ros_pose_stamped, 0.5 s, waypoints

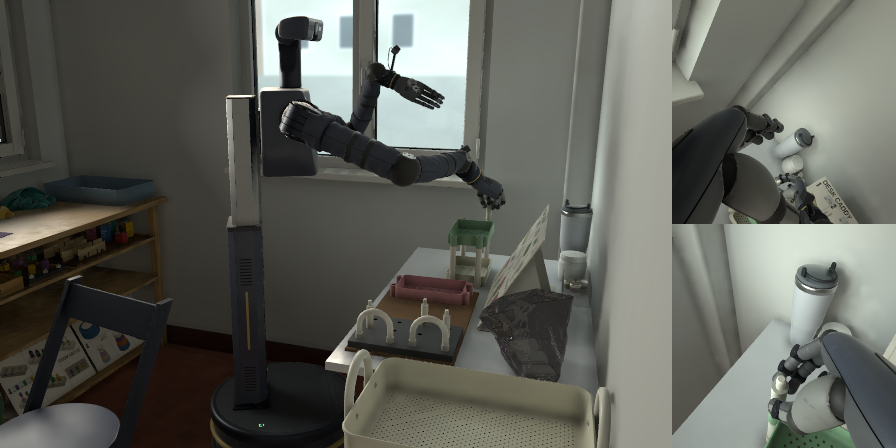R 707 -72 227, 14 47 -87, 96 -28 0, 12, tips 14 35 124, 22 63 124, 4 61 122, -10 40 66, -22 39 60. L 540 116 583, 38 -86 -33, -84 -47 25, 96, tips 15 12 123, 21 -106 124, 4 -106 125, -13 -107 122, -28 -104 102. Base. Camera -30 -2039 690, 11 96 -25, 99 -11 0
right_pose: {position: {x: 0.7073, y: -0.0718, z: 0.2269}, orientation: {x: -0.775, y: -0.578, z: -0.206, w: 0.152}}
right_gripper: {position: 0.0115}
right_thumb: {thumb_x: 0.0143, thumb_y: 0.0353, thumb_z: 0.1244}
right_index: {index_x: 0.0223, index_y: 0.0628, index_z: 0.1242}
right_middle: {middle_x: 0.0036, middle_y: 0.0608, middle_z: 0.1223}
right_ring: {ring_x: -0.0097, ring_y: 0.0403, ring_z: 0.0662}
right_little: {little_x: -0.0216, little_y: 0.0391, little_z: 0.0598}
left_pose: {position: {x: 0.5397, y: 0.1157, z: 0.5835}, orientation: {x: 0.737, y: -0.347, z: 0.439, w: 0.379}}
left_gripper: {position: 0.0960}
left_thumb: {thumb_x: 0.0150, thumb_y: 0.0120, thumb_z: 0.1231}
left_index: {index_x: 0.0211, index_y: -0.1056, index_z: 0.1242}
left_middle: {middle_x: 0.0040, middle_y: -0.1062, middle_z: 0.1253}
left_ring: {ring_x: -0.0126, ring_y: -0.1069, ring_z: 0.1215}
left_little: {little_x: -0.0282, little_y: -0.1044, little_z: 0.1022}
base: {forward: 0.0000, left: 0.0000, turn_left: 0.000}

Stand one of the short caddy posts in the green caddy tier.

right_pose: {position: {x: 0.7065, y: -0.0720, z: 0.2210}, orientation: {x: -0.775, y: -0.578, z: -0.206, w: 0.152}}
right_gripper: {position: 0.0091}
right_thumb: {thumb_x: 0.0144, thumb_y: 0.0357, thumb_z: 0.1243}
right_index: {index_x: 0.0223, index_y: 0.0627, index_z: 0.1242}
right_ring: {ring_x: -0.0097, ring_y: 0.0403, ring_z: 0.0663}
right_little: {little_x: -0.0214, little_y: 0.0391, little_z: 0.0598}
left_pose: {position: {x: 0.5394, y: 0.1153, z: 0.5836}, orientation: {x: 0.737, y: -0.348, z: 0.439, w: 0.379}}
base: {forward: 0.0000, left: -0.0001, turn_left: 0.000}
